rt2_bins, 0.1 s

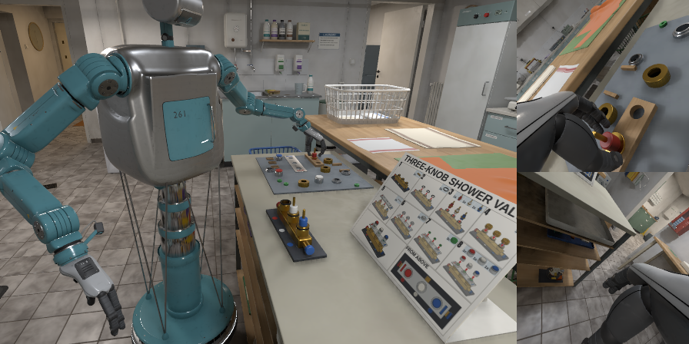R 331 -461 798, 0 0 -100, 100 0 0, 96, tips 15 -12 123, 21 106 124, 4 106 125. L 232 735 852, 0 0 -100, -90 -44 0, 39, tips 15 -20 125, 23 -74 125, 6 -73 126. Base. Camera 915 -680 1337, -56 75 -36, 80 60 1

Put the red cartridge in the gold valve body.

0 128 128 128 128 128 128 0 128 128 128 128 128 128 128 128 128 128 128 128 128 128 128 181 128 128 128 128 128 128 128 128 128 128 128 128
